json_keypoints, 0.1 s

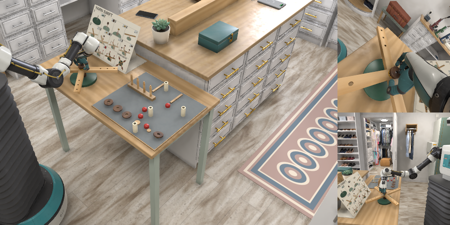R 517 -327 881, 0 0 -100, 42 91 1, 29, tips 16 17 107, 16 78 107, 6 43 74, -10 40 66, -22 39 59. Base. Camera -996 -1147 2088, 71 14 -69, 21 -98 2
{"arm": {"points": [516.1, -327.1, 1001.0, 506.4, -348.9, 880.8, 526.9, -304.4, 881.1], "thumb": [15.5, 16.5, 106.7], "index": [16.3, 77.7, 107.3], "middle": [6.2, 43.4, 74.4], "ring": [-9.8, 40.4, 65.7], "little": [-21.6, 39.2, 59.2]}, "base": [0.0, 0.0, 0.000]}

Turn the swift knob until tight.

{"arm": {"points": [517.1, -327.2, 1000.4, 507.9, -346.2, 880.4, 526.1, -307.6, 880.5], "thumb": [16.5, 21.5, 105.7], "index": [16.3, 72.7, 107.3], "middle": [6.2, 43.8, 74.8], "ring": [-9.8, 40.4, 65.1], "little": [-21.4, 39.2, 59.3]}, "base": [-0.2, 0.0, 0.000]}
